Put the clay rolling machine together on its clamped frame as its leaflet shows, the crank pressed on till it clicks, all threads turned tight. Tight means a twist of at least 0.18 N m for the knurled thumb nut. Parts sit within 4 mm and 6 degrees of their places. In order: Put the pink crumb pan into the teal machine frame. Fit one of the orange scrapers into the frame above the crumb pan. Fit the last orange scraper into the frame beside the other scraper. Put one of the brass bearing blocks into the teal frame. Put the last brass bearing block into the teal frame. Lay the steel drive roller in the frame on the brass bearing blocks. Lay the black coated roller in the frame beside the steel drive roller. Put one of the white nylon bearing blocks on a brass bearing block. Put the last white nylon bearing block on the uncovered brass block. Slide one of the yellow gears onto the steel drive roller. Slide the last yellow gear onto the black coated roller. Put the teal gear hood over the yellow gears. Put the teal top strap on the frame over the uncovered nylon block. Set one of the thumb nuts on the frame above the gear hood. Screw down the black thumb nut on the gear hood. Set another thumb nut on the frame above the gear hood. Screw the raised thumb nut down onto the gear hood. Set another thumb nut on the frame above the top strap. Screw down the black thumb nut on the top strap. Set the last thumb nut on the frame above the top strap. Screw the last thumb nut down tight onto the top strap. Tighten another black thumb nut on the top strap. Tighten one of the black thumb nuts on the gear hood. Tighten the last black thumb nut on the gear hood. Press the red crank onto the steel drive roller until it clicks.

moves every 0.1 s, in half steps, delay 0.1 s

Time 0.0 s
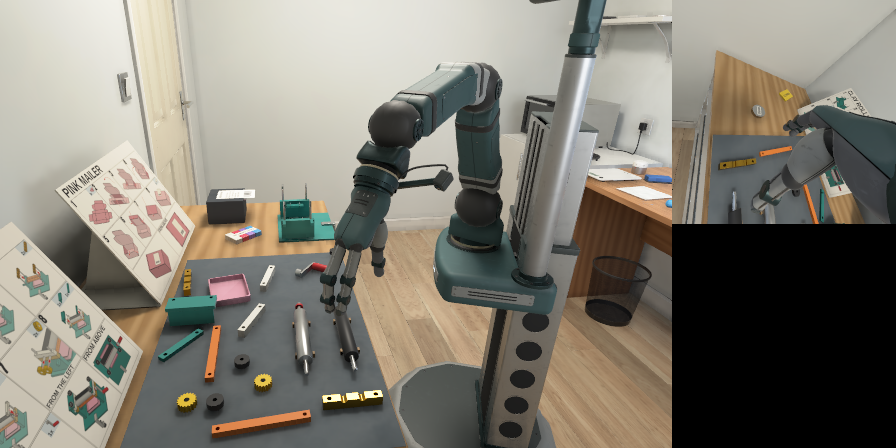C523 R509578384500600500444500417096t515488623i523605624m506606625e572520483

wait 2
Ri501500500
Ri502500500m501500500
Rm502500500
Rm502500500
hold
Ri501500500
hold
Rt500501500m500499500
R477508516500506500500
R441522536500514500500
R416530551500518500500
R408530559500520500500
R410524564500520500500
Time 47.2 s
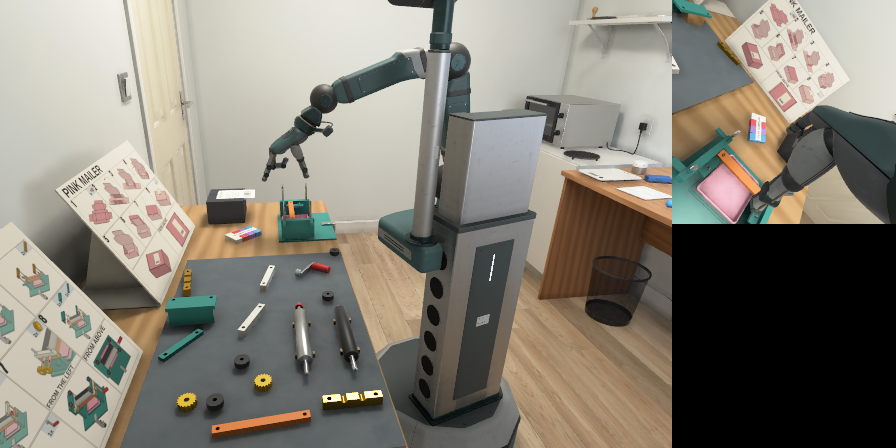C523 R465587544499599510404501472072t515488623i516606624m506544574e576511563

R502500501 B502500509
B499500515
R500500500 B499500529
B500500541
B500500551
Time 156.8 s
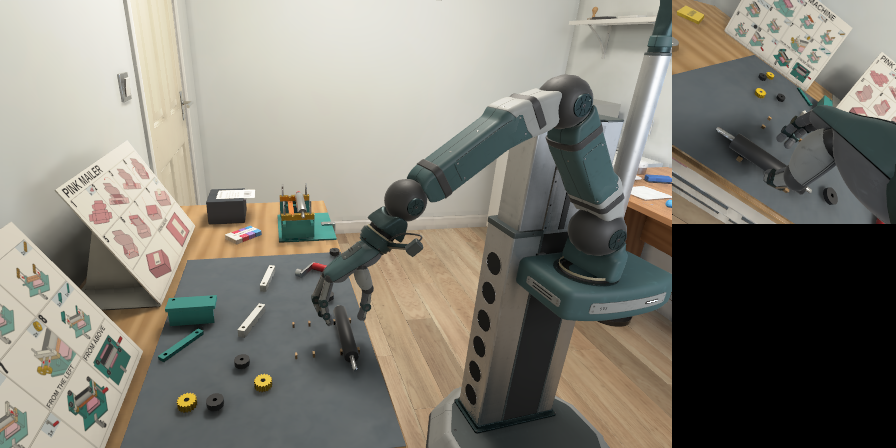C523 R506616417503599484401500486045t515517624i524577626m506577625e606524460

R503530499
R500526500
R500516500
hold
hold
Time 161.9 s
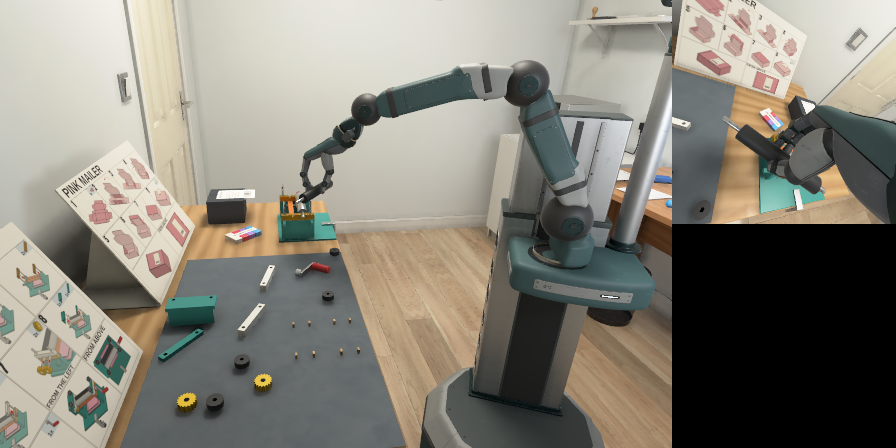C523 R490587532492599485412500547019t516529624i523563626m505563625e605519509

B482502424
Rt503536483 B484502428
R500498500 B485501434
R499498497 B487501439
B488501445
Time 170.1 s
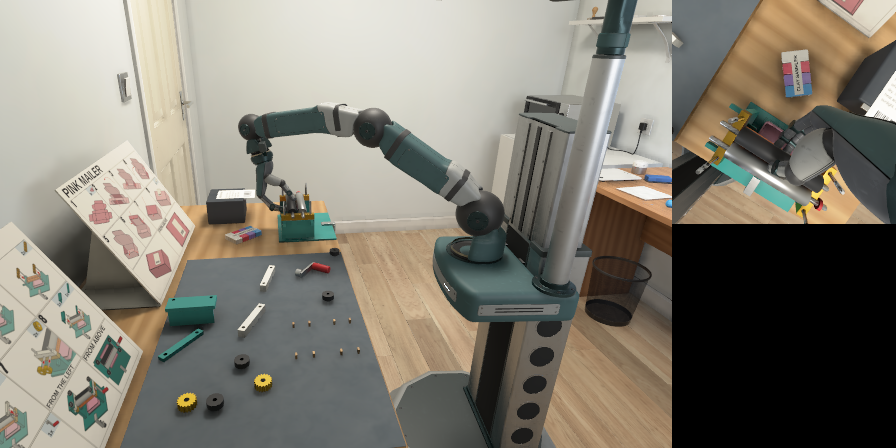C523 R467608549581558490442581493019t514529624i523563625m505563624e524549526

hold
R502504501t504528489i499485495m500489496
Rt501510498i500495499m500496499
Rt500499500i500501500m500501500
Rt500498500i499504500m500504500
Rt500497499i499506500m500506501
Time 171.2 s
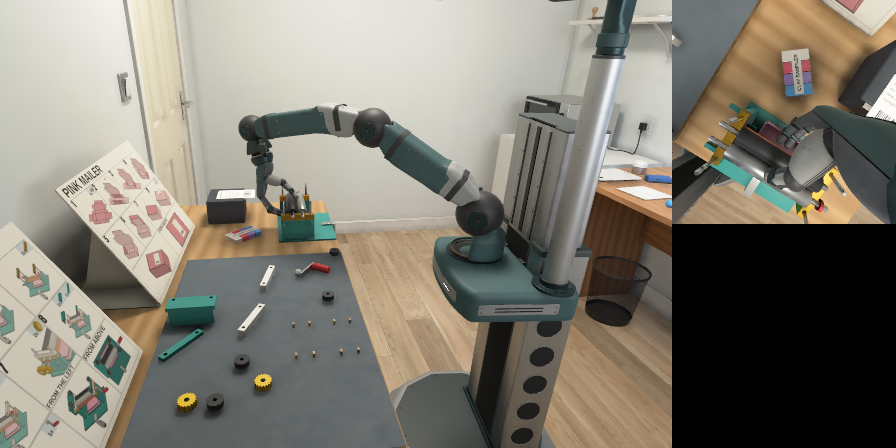C523 R467609549581557490442581493043t515519624i523573625m506579625e524549526

R488460501505500513500m500494500
R493440501508498521500
R503430499510500525500
R512422497512500530500m500499500
R517424497512500530500
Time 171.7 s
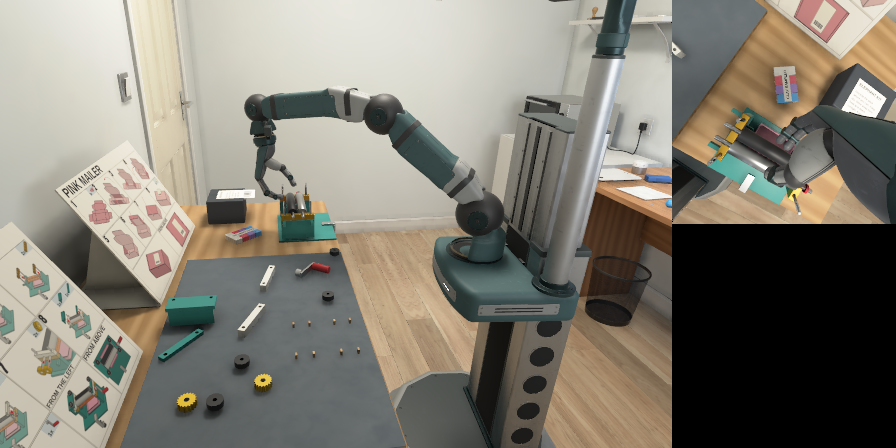C523 R466594549568573495427569499038t515520625i523573625m506574625e534536522

R512448497509500519500
R504478500503500508500
hold
R500498500
hold
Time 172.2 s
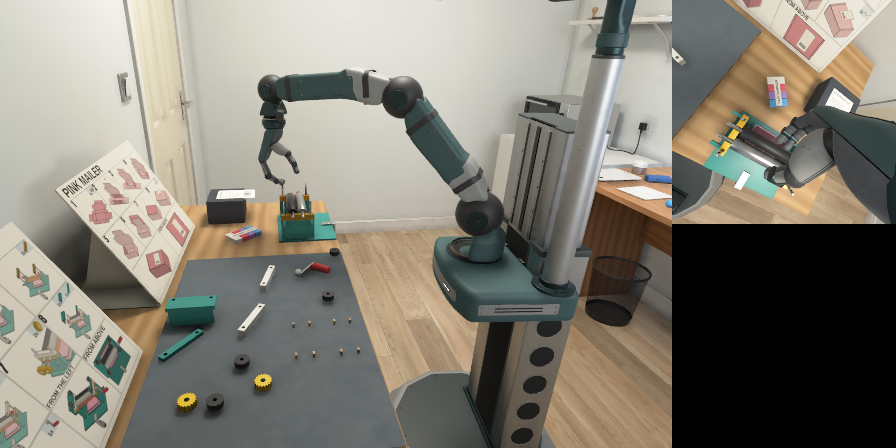C523 R467587549561579498421561501038t515520625i523573625m506574625e541529520

R500500500
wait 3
Rt500496500i500505501m500496498
Rt500487501i498515502m499483487
Rt500476500i496525500m499471467
Rt500472498i493524498m500475458
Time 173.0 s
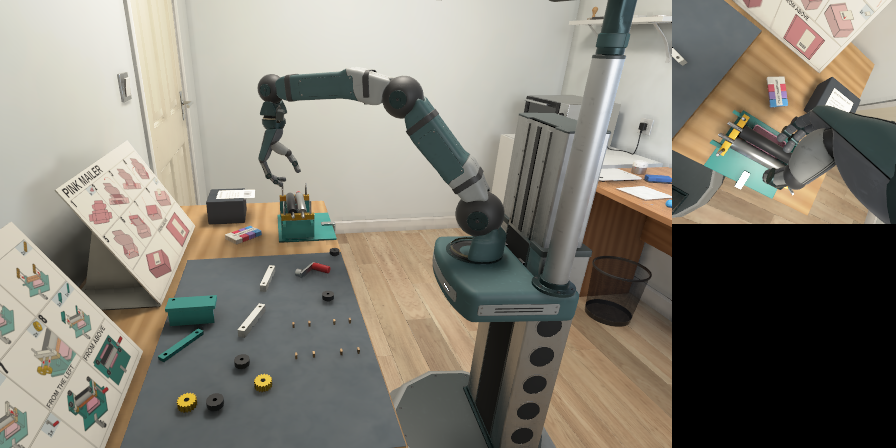C523 R467587549562579498421562501048t515509626i522587627m505556612e540529520

Rt500478497i494518496m501487463
Rt500488498
Ri498504499
Rm500500497
hold
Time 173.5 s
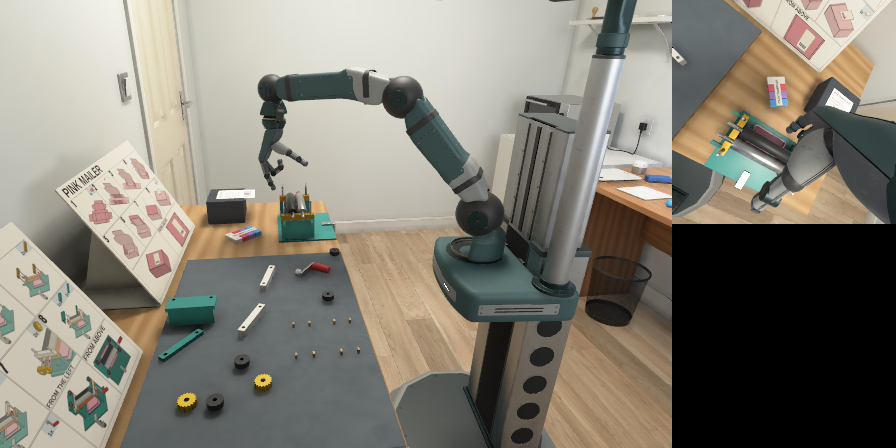C523 R467587549562579498421562501072t515488623i516606624m506543575e540529520

R497500496501502503500t500508502i499492502
R479498464504506511500t500516502i499488502
R460498426506512520500t500515501i500488501
R450498404505516527500t500511500i500488500
R452496400504516529500t500508499i500490499
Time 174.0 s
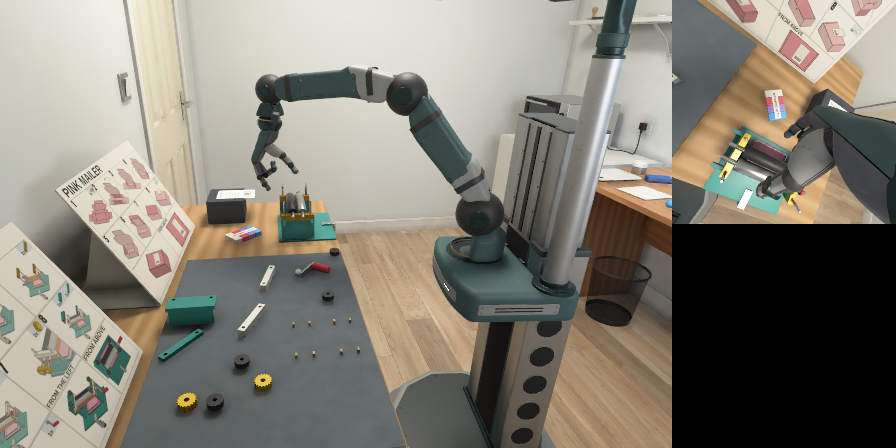C523 R461587539553585497416553508051t515503625i515593626m506544574e542527516

R457496398500516529500t500511500i500489500
R463498394497516530500t500513500i500488500
R471500392495516531500t500512500i500487500
R478498391491516529500t500509500i500488500
R485498389488514530500t500508500i500495500
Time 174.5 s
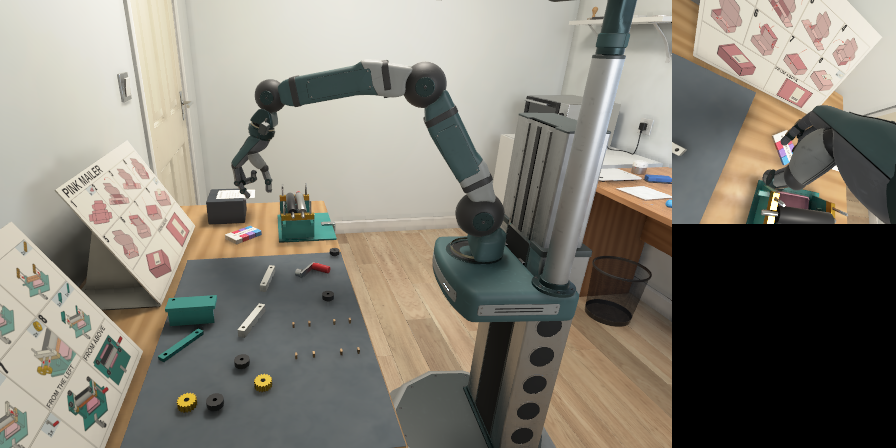C523 R450587511528595489407530520027t515518625i515575625m506543574e550521505

R493500388486514529500t500502500i500496500
R502500386482514529500t500503500
R511500386480512528500t500502499i500495499
R519504388477510527500t501513497i502486497m500500498
R527512391475510526500t500505499i500495499m500501500
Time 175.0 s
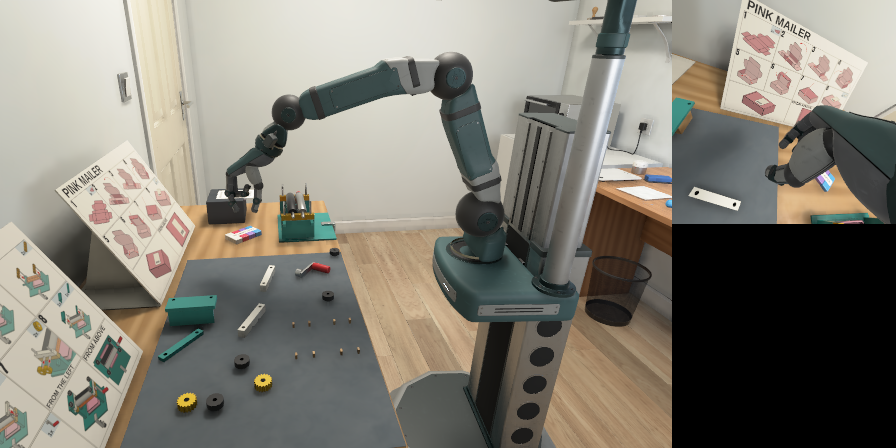C523 R449587482501596473405509529017t515524624i515569625m506543574e562515498

R534530399474508523500t501512497i501489497m500500498
R540548406472506522500t500494502i499508502m500500501
R544562415471506520500m500500501
R547570423473504516500t499492502
R548574425472502513500
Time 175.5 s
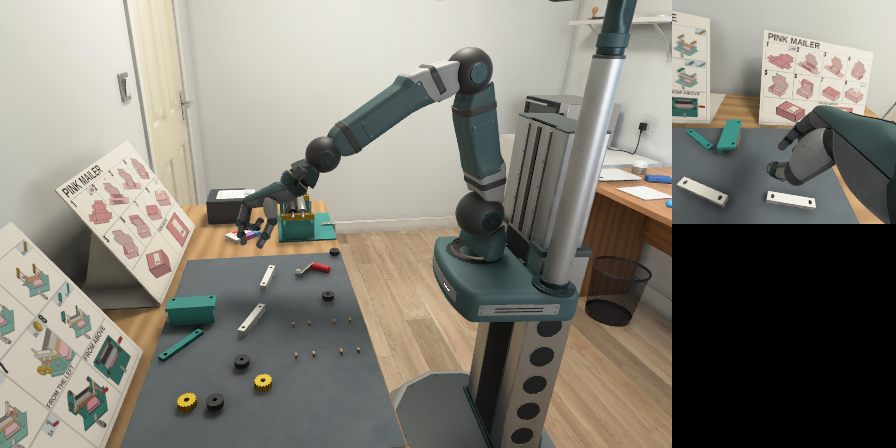C523 R459600455479583449406498534016t515525625i516568625m506544574e571513495

R546572429472500513500
R533548449480500510500
R514520475489500504500
R504506491
hold
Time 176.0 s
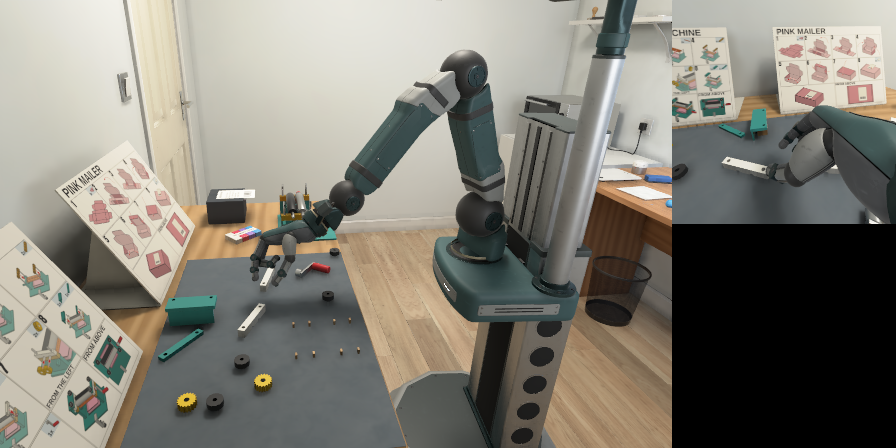C523 R466610444474573437407497535017t515525624i515569626m506544574e567514491

hold
hold
R492518479500496500500
R486536460500492500500
R485542462
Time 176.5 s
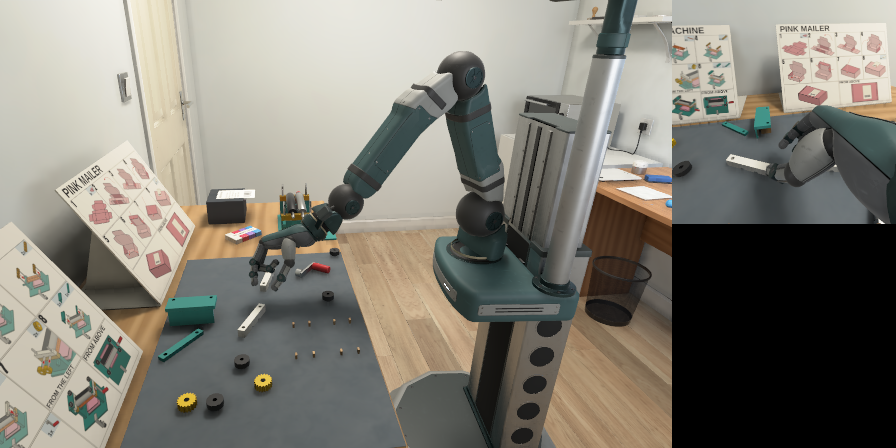C523 R464614440475574437406497533017t515525624i515569626m506544574e563516489

R493538477500496500500
R498534490
R499532497
R500520500
hold
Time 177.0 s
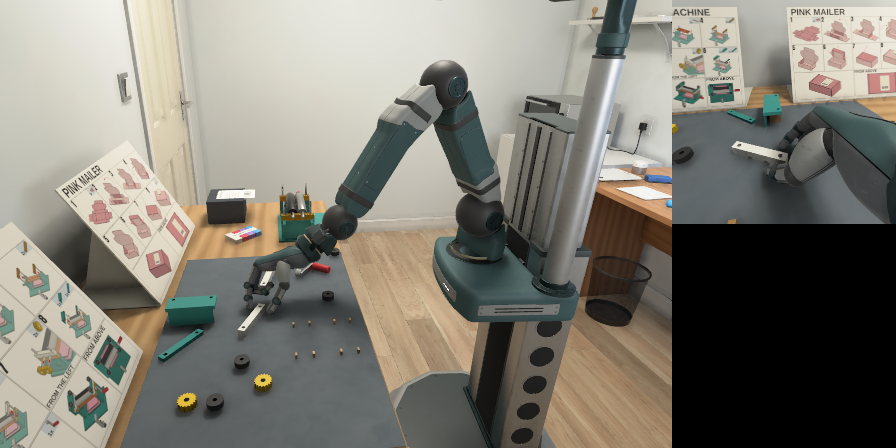C523 R463623436477574436405497531017t515525624i515569626m506544574e556519485

hold
Rt500506500i500495500
hold
Rt500506500i500494500
Rt500505500i500494500
Rt500504500i500494500
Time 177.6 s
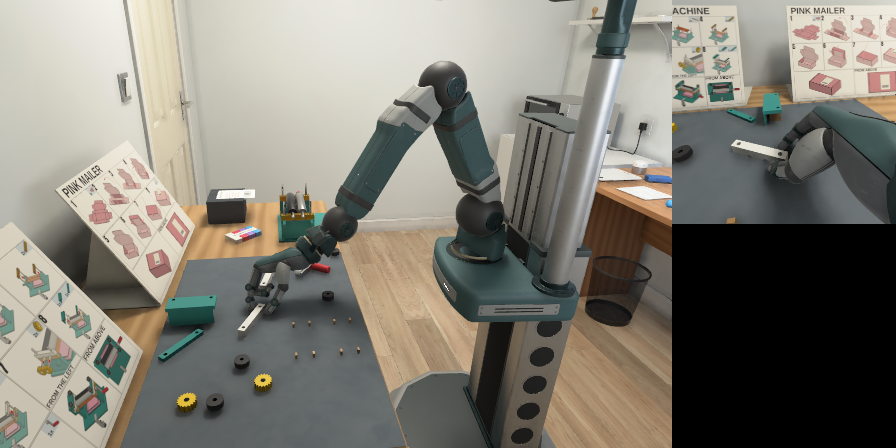C523 R464623436477574436405497531008t515530624i516564626m506544574e556519485

Rt500504500i500494500
Rt500504500i501494500
Rt500504499i501495499
Rt501514495i502486494m500500498
Rt502523491i504478490m500500497
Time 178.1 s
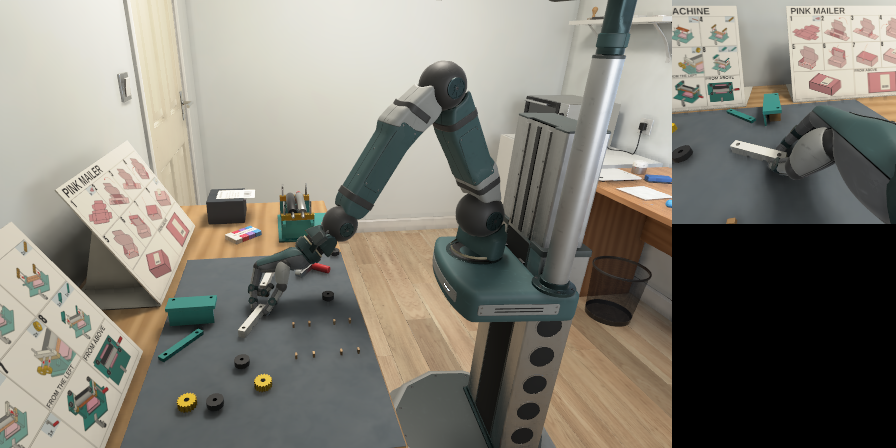C523 R463622436477574436405497531003t515533625i516559626m506544574e556519485

Rt503526489i505476488
Ri505475489m500500497
Rm500500497
Rm500500497
Rm500500497
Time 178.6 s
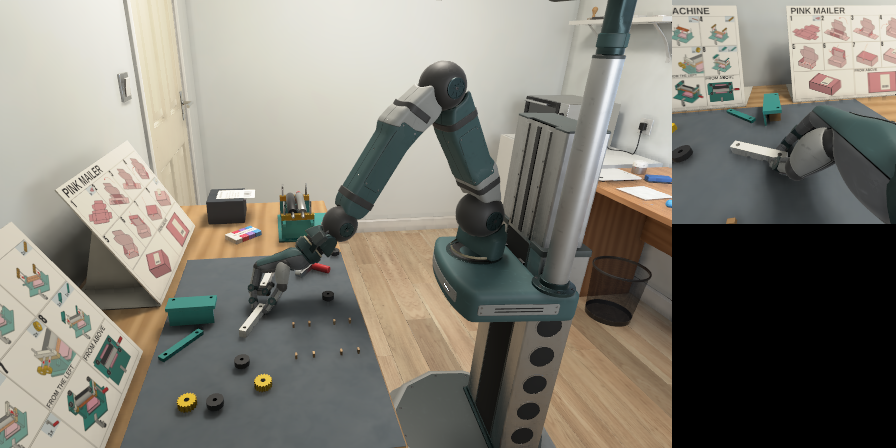C523 R463623436477574436405497531001t515535624i516558625m506544570e556519485

R500496500
R500474500m500500497
R500448500
R502434501
R502432501m500500497
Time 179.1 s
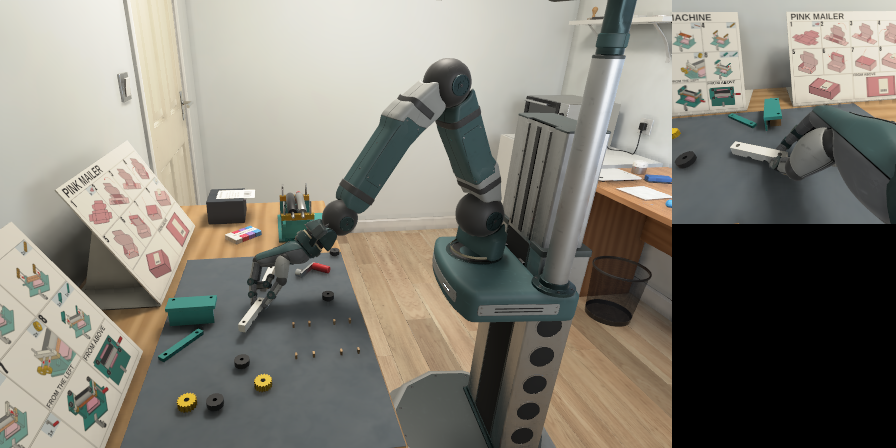C523 R464615436477573436405497531001t515535624i516558626m506544566e562516488

R500422500
R500412500
R500406500
R500408500
R500438500
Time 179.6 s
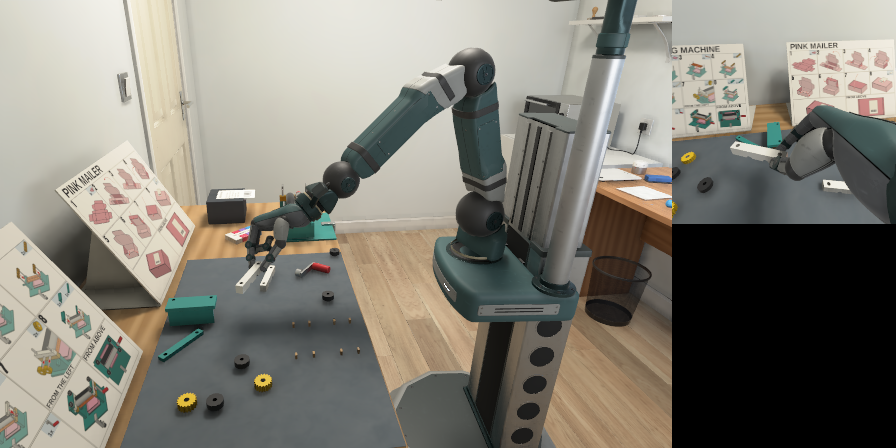C523 R464593437477574436405497531001t515535624i516558626m507544563e575512493

R500472500
R499492497
hold
hold
R500500500
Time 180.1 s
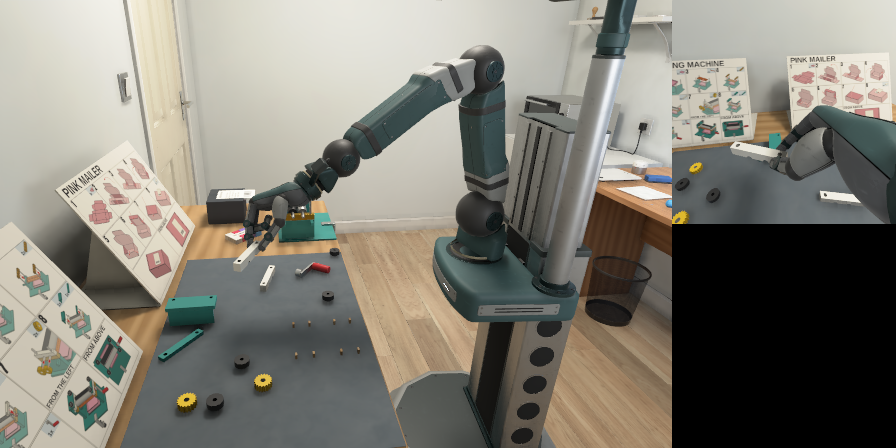C523 R464587436477574436405497531001t515535624i516558626m507544563e577512494

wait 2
B500500498
B500500493
B500500485
B500500476
R499500502 B500500468
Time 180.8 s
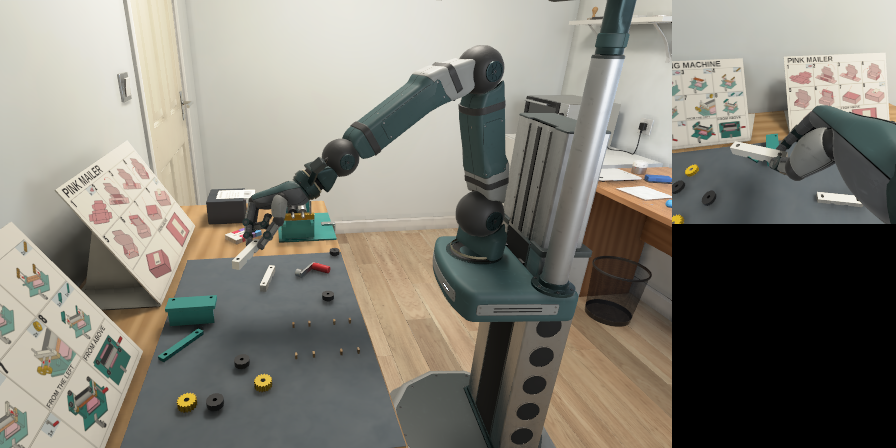C523 R462587439475574437406497533001t515535624i516558626m507544563e576512495

B500500460
R499500502 B500500453
B500500447
B500500441
B500500435
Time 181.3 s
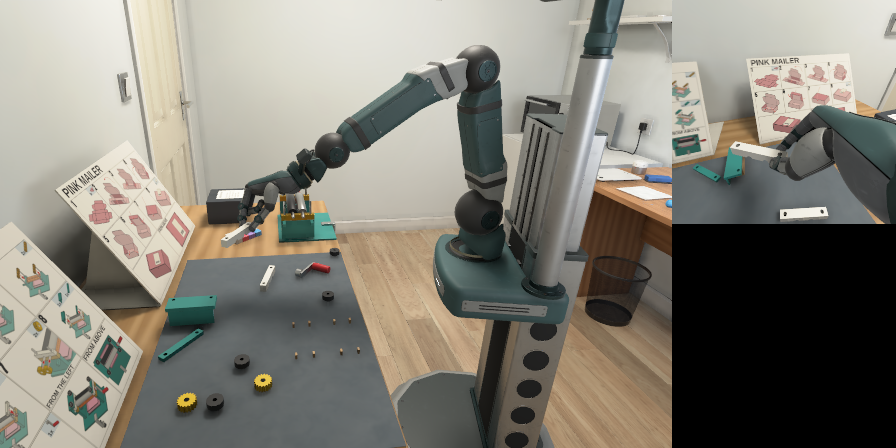C523 R455587462466574442412497547001t515535624i516558626m507544563e576512499

R501500503 B500500430
B500500426
B500500422
B500500419
B500500417
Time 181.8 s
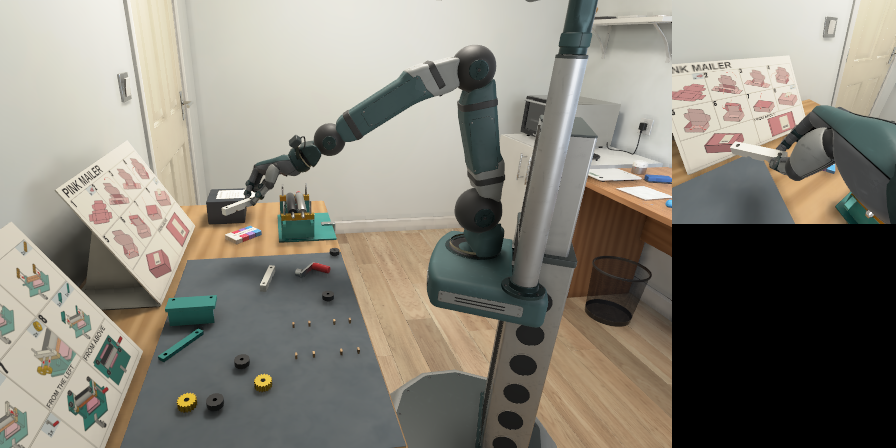C523 R450587503452574453427497569001t515535624i516558626m507544563e577512507

B500500416
B500500415
B500500416
B500500416
B500500418
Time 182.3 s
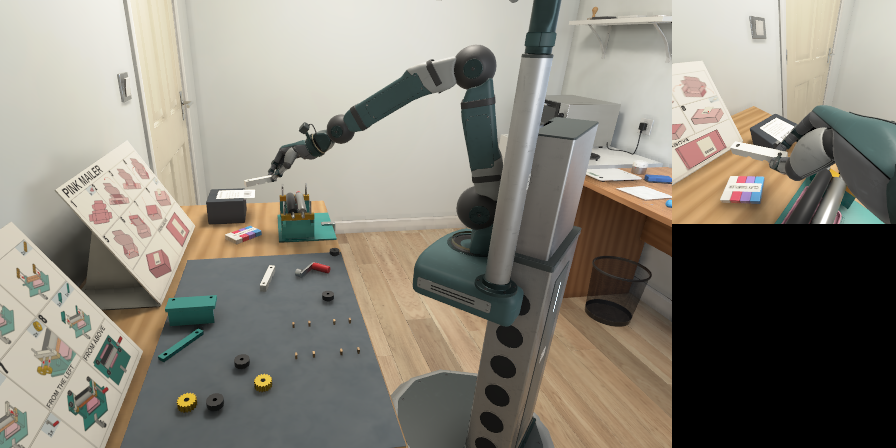C523 R458587551440574470452497588001t515535624i516558626m507544563e580512515

B500500420
B500500424
B500500428
B500500433
B500500439
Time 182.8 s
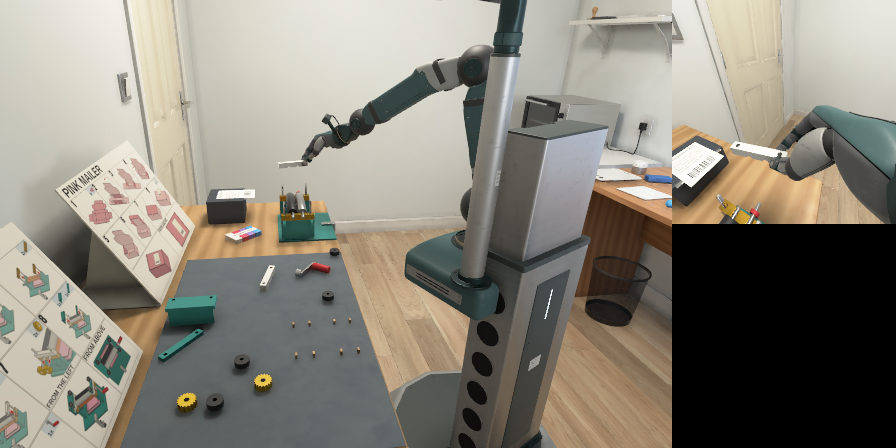C523 R481587594433574490481497598001t515535624i516558626m507544563e586512523

B500500445
B500500452
R500500500 B500500459
B500500466
B500500474
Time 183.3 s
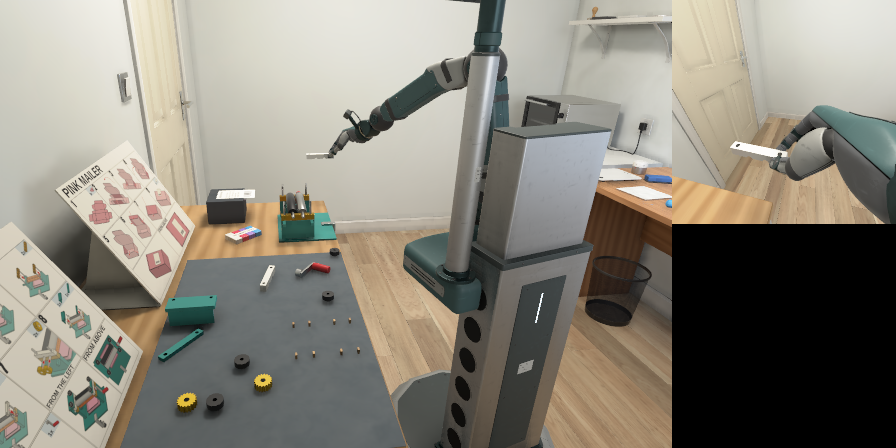C523 R500587615432574502500497600001t515535624i516558626m507544563e590512526

R500498500 B500500482
R498498499 B500500490
B498500497
B492500500
R501500498 B483500501
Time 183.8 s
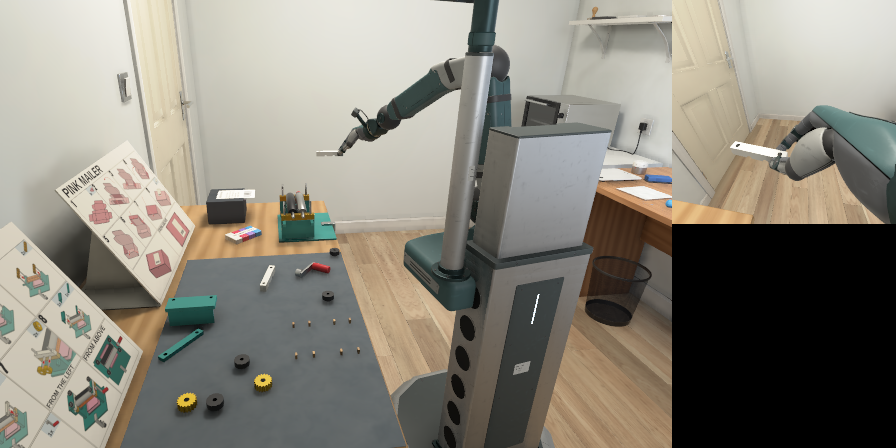C523 R505587619433574505504497600001t515535624i516558626m507544563e592512525

B473500500
B464500500
B456500500
B449500500
B443500500
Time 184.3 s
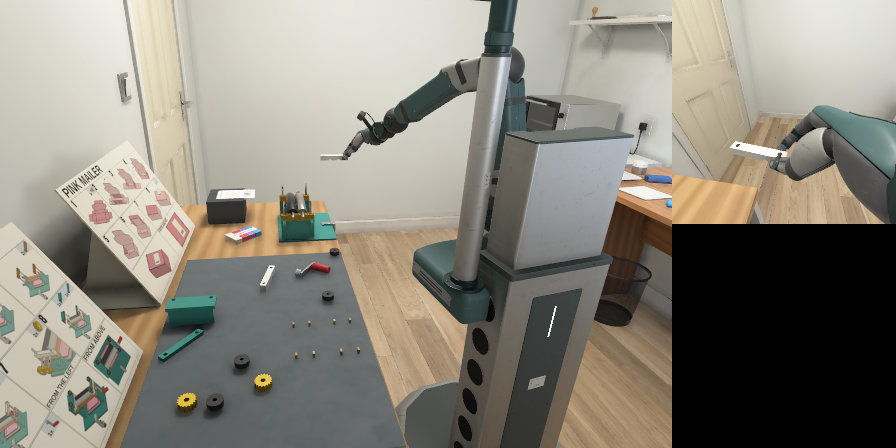C523 R510587605433574505504497600001t515535624i516558626m507544563e596512512

B437500500
B433500501
B431500501
B430500501
B429500500
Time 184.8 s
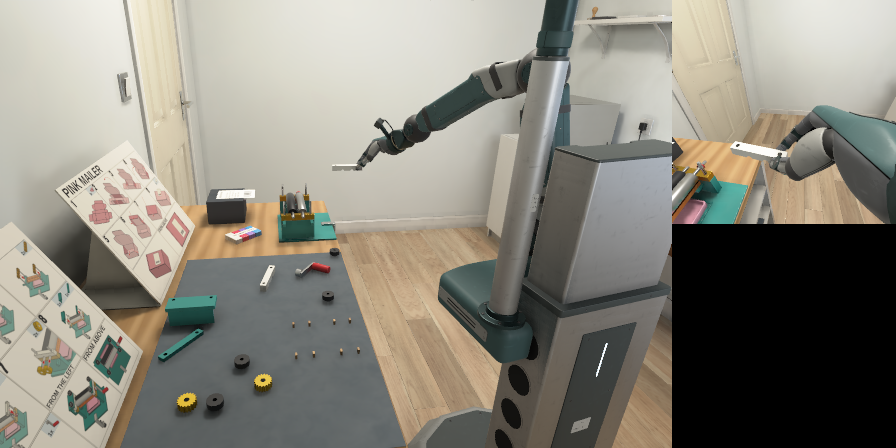C523 R520587573432574505504497600001t515535624i516558626m507544563e607512480

B430500500
Rt504524490i505475488m500501499 B433500500
B438500500
B444500500
B450500500
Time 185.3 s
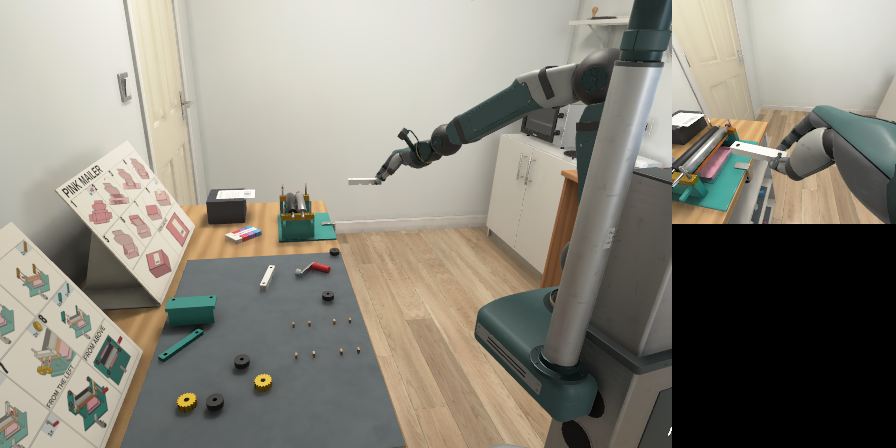C523 R532587538432574505504497600001t515535624i516558625m507545563e618512445

B457500500
B466500500
B475500500
B484500500
hold
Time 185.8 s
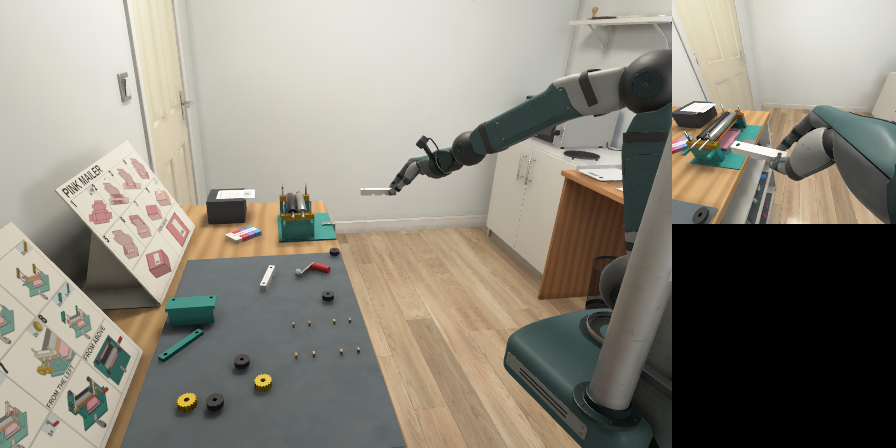C523 R539587518432574505504497600001t516535624i516558625m507545563e625512425

hold
hold
R463500518500496500500 B499500500
R424498535499494502500
R403504543497492501500
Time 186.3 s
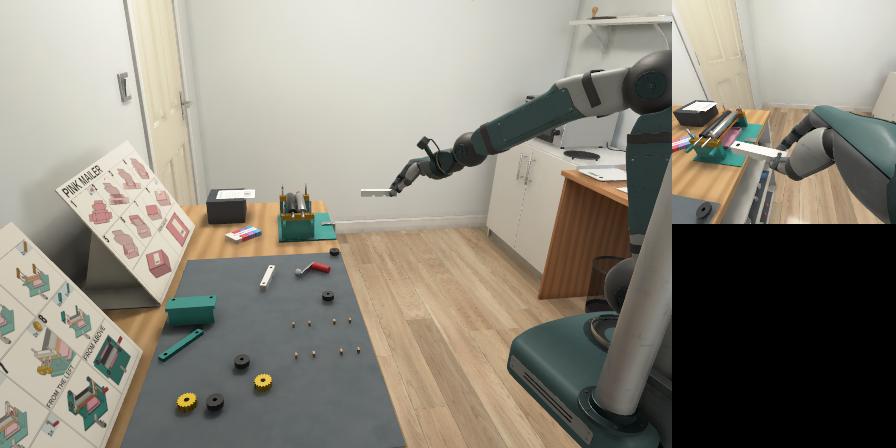C523 R537587518432573505503496600001t516535624i516557625m507545563e623512426

R403500538499492502500
R404498535499492502500
R402500531499492502500
R399500528499492502500
R399500523499492502500
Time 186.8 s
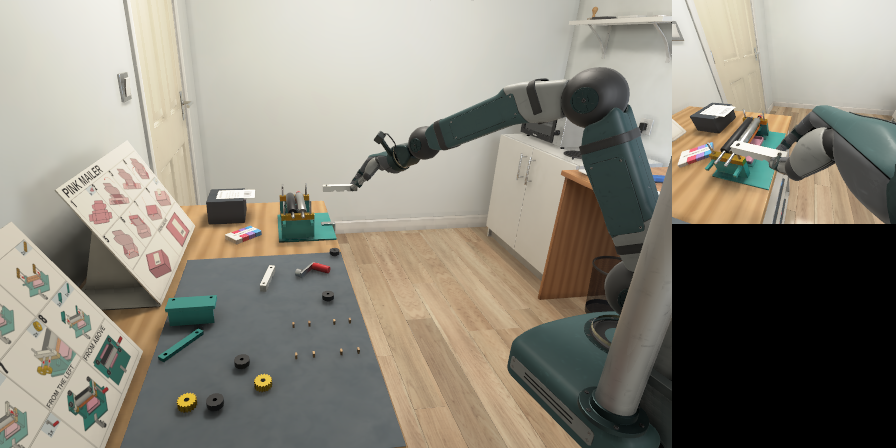C523 R508587528432573498495499600001t516535624i516558625m507545563e604522443

R398500519499492502500
R401506513498492504500
R429524506
R459542503
R482536500501498503500
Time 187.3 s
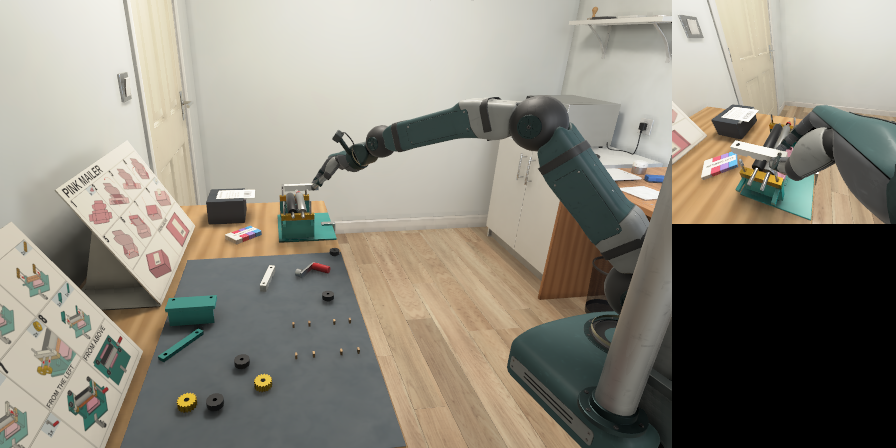C523 R485591532432573493490500599001t516535624i516557625m507545563e590534451

R494520499
R500506500
R502502501500500500500
hold
hold
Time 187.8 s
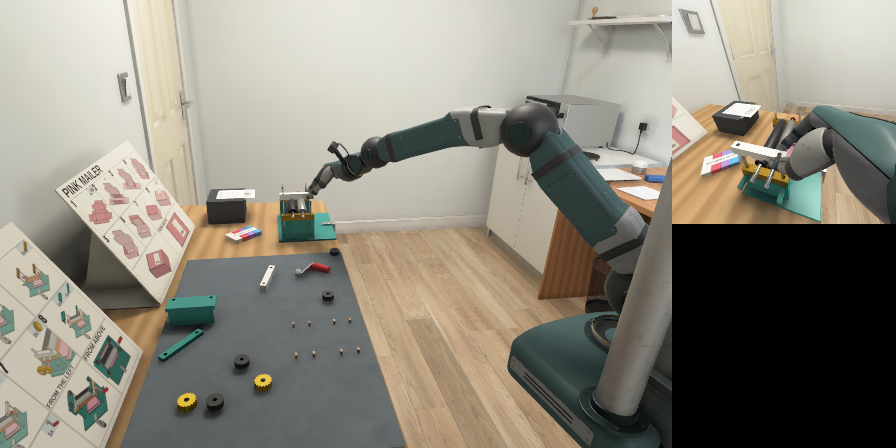C523 R484595532431572493489500599001t516535624i516557625m507545563e589535451

hold
R504504497501502503500
R506508496502502505500
R504510497500502504500
R500512500
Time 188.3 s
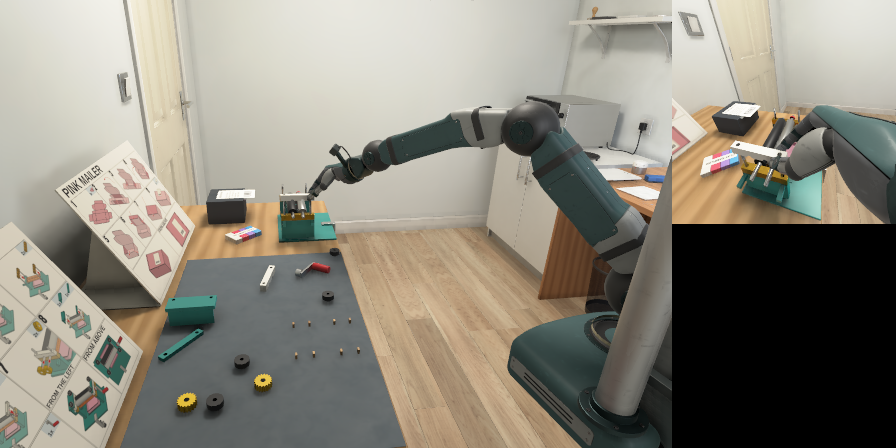C523 R485596532430571494490499599001t516535624i516557625m507545563e590534451

R499512502
R500512500
R500512500
R500512500
hold
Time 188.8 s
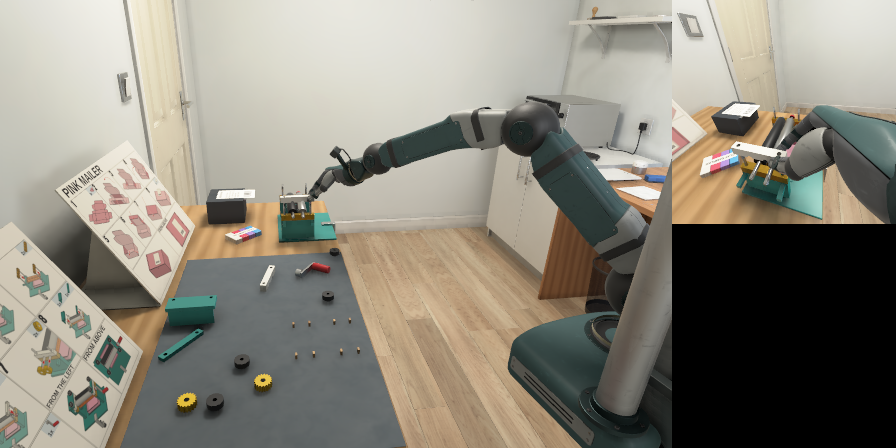C523 R485597532429570494490498600001t517535624i516557625m507545563e590535451

hold
R499506502
R499502502
R499500502
R500498500
hold
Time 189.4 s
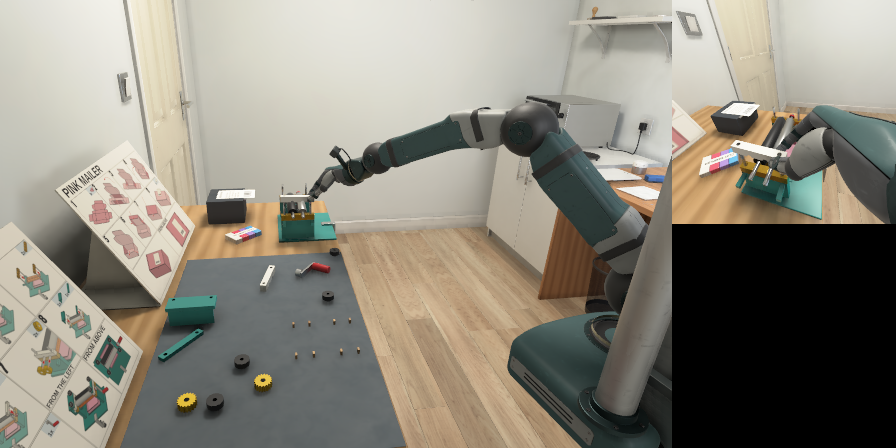C523 R484597532429571494490499600001t516535624i516557625m507545563e590535451

R500496500
hold
hold
hold
R500496500502498496500
R498492499503496495500
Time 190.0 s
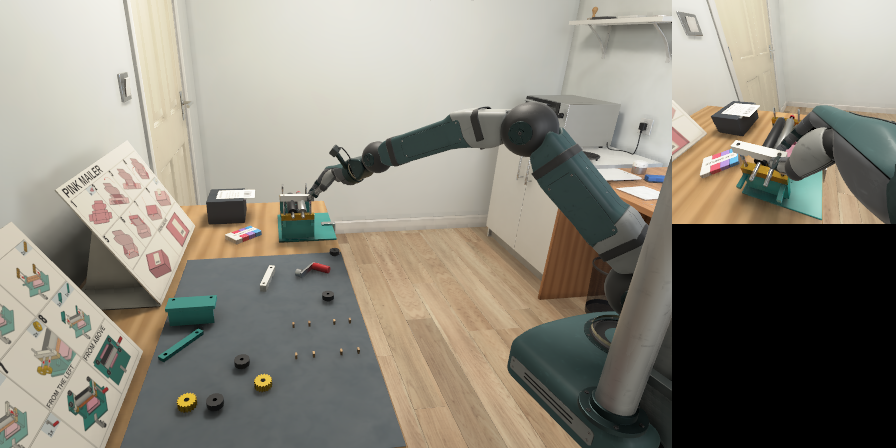C523 R484596532430571494490499599001t516535624i516557625m507545563e590535451

R498498499
R500508500
R500512500
R500510500
R500506500
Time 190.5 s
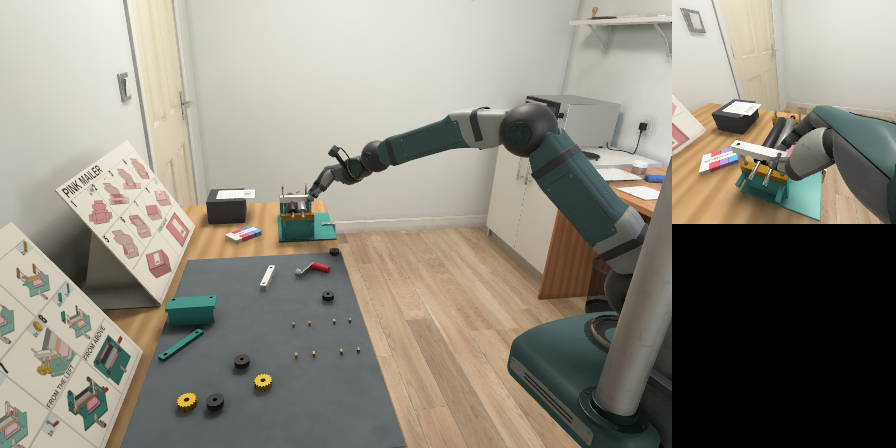C523 R484597532431572493488498599001t516535624i516557625m507545563e589535452

R500504500
hold
hold
hold
R500512500
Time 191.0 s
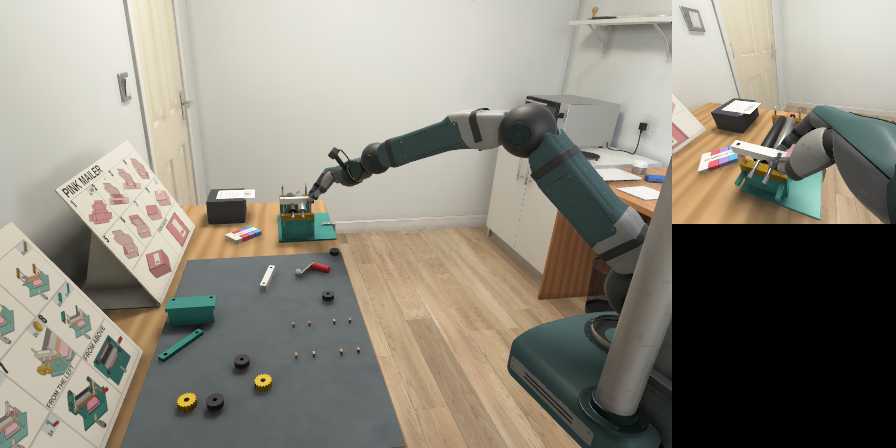C523 R484598532431572493488498599001t516535624i516557625m507545563e589535452

R500524500
R500530500
R500526500
R500522500
R500516500
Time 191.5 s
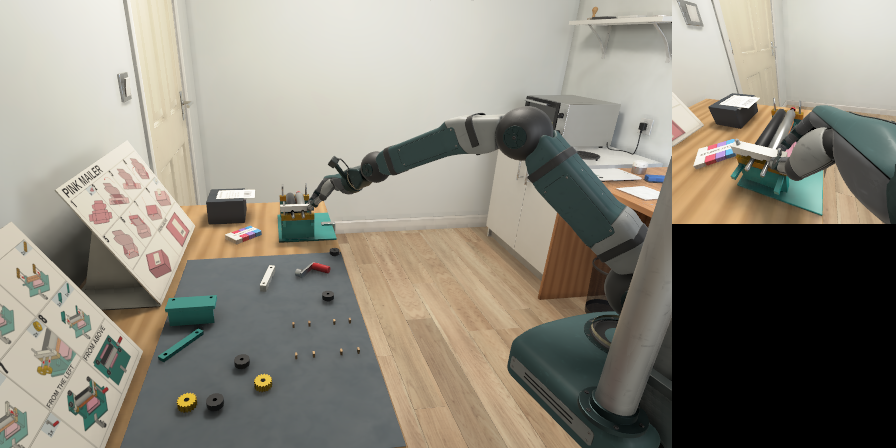C523 R484604532431572493488498599001t516535624i516557625m507545563e588537453

R500510500
hold
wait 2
Rt501513496i502487495
Rt500499500i500499500
Rt500498500i500502500
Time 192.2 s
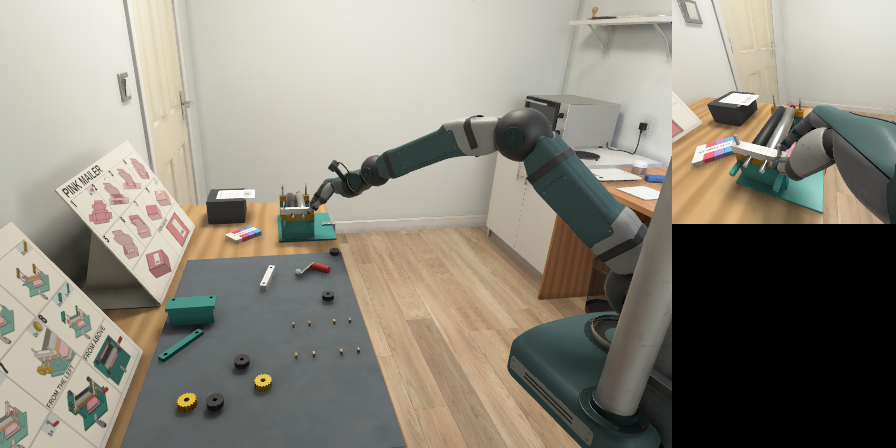C523 R484606532431572493488498599002t516534624i516558625m507545563e588538453

Rt500496500i499504500
Rt500493500i499509500m500500502
Rt500492500i499509500m500497504
Rt500495500i500506500m500499505
Rt500499500i500502500m500499507
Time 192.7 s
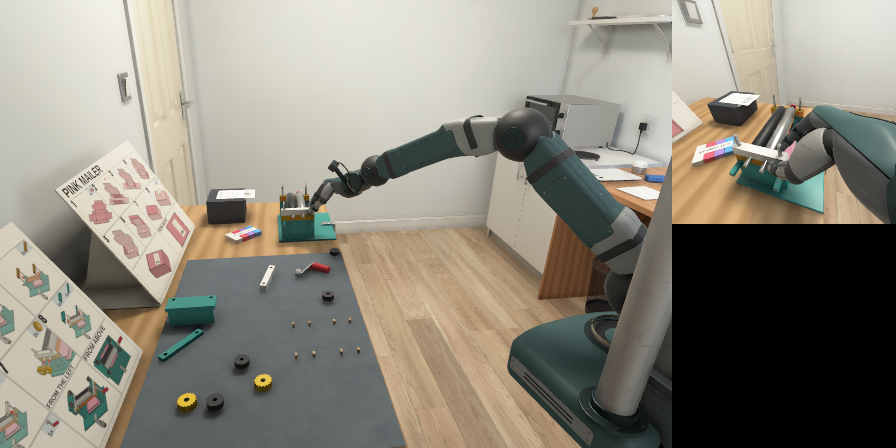C523 R484606532431572493488498599014t515526624i515567626m507544565e588538453

Rm500500506
Rm500501504
R500488500i500499500m500500502
R500466500m500500502
R502436501
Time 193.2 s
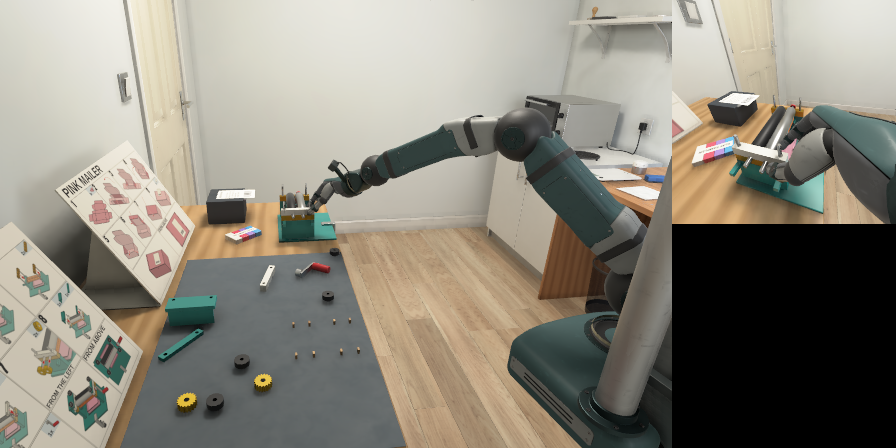C523 R484604532431572493488498599014t516526624i515568626m507544572e588537453

R502412501m499500502
R500418500
R500452500
R500484500m500500501
R500496500
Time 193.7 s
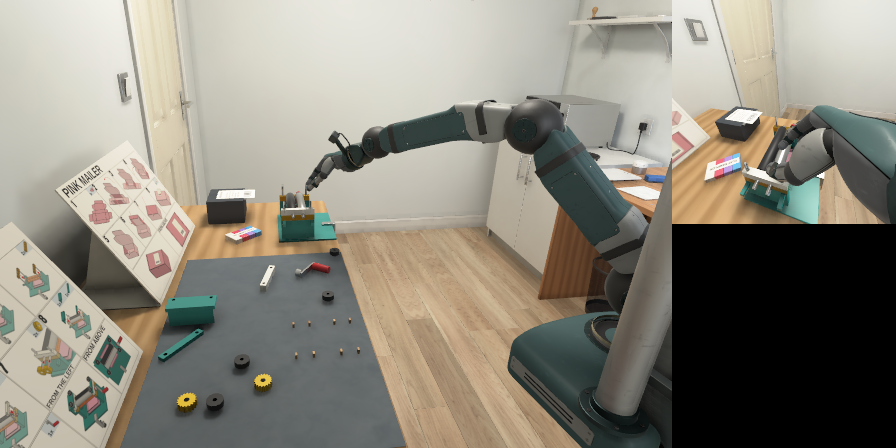C523 R484588532431572493488498599014t516526624i515567626m506543574e591533450

hold
hold
hold
B502500500
B509500499
B518500497
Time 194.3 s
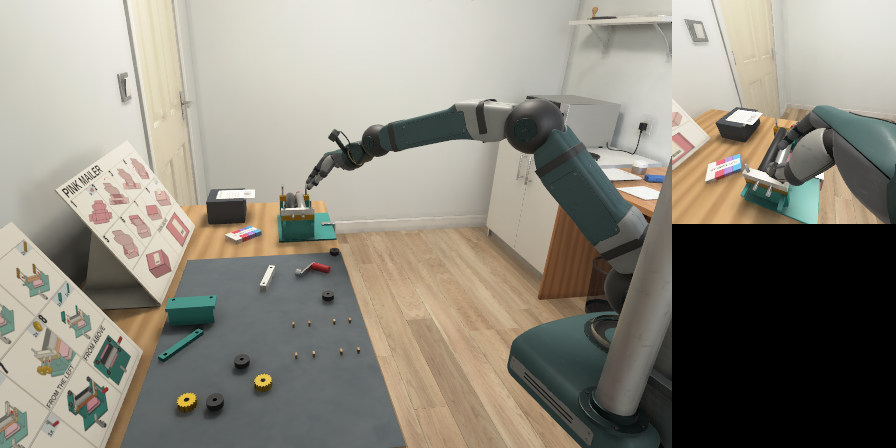C523 R484587532431572493488498599014t516526624i515567626m506543574e591533450

B528500496
B537500495
B545500494
B552500492
B558499492
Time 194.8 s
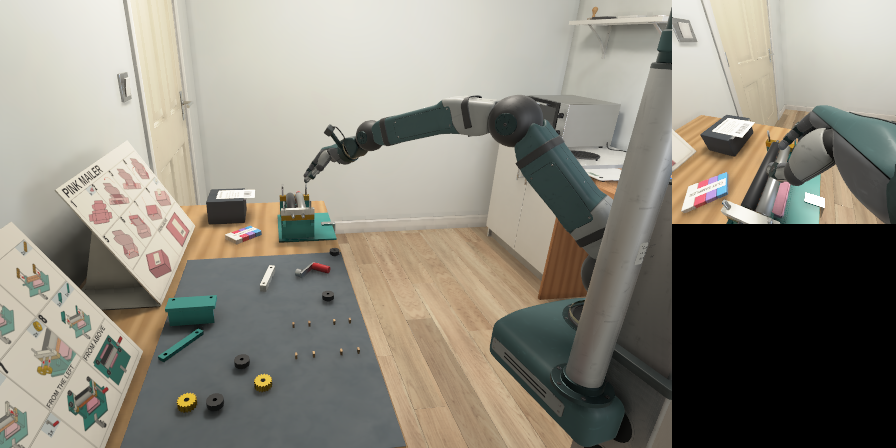C523 R481587549431572494490498599014t516526624i515567626m506543574e587533466

B563499491
B567499492
B569500492
B571500492
B571499490
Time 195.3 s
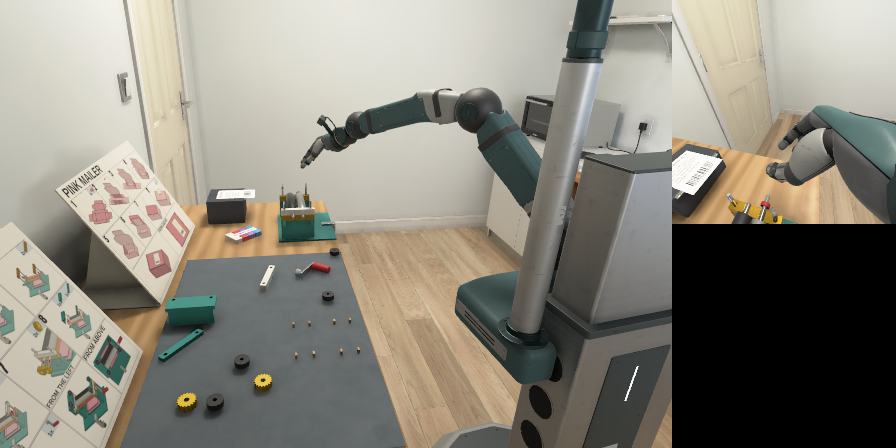C523 R476587587431572496493498600014t516526624i515567626m506543574e579533500

B569499489
B566499492
B562500494
B557500493
B550500493
